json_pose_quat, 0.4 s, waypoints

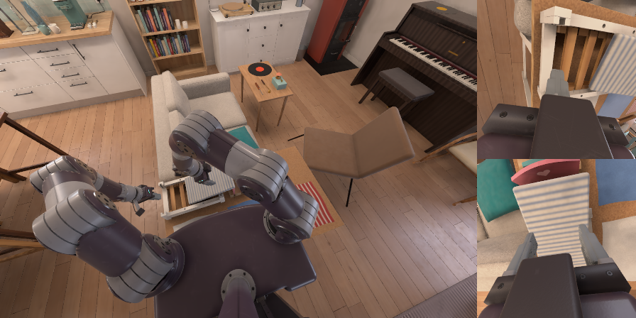R 381 8 219, 12 -36 -93, -99 -1 -13, 72. L 398 298 112, 12 -36 -92, -5 -93 36, 0. Base. Camera 8 -18 944, 50 -16 -85, -30 -95 0
{"right": {"position": [0.381, 0.008, 0.219], "rotation": [0.083, 0.688, -0.700, 0.172], "gripper": 0.072}, "left": {"position": [0.398, 0.298, 0.112], "rotation": [0.184, 0.981, -0.011, 0.064], "gripper": 0.000}, "base": [0.000, 0.000, 0.000]}

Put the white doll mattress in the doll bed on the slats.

{"right": {"position": [0.380, 0.010, 0.220]}, "left": {"position": [0.398, 0.300, 0.112], "rotation": [0.185, 0.981, -0.011, 0.064]}, "base": [0.000, -0.011, 0.000]}
